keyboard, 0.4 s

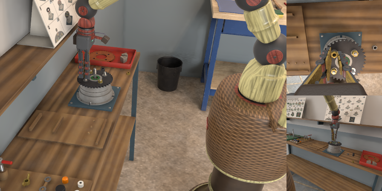R -204 663 1184, -6 100 1, 13 -1 99, 16. Base. Camera 800, 3 54 84, 100 -6 0

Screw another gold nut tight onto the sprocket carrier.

> f9 l3 x6
